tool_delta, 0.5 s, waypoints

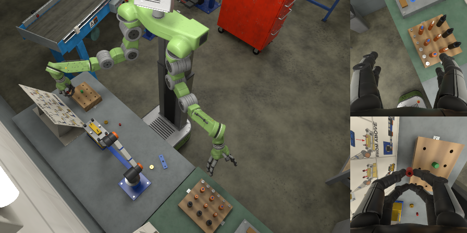R -686 1352 967, 1 100 0, 55 0 84, 10, tips 19 -11 147, 18 15 146, -18 6 146, -18 -5 146. L 301 1240 414, 23 86 -45, -93 6 -37, 126, tips 18 74 147, 18 -74 147, -18 -74 147, -18 74 147. Base. Camera 1505, 3 86 51, 100 -4 0

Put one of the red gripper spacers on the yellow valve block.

R494501496500501500490t500509496i500485494m500487494r500513494 L502495507499499500500i500500500m500500500 B472605502
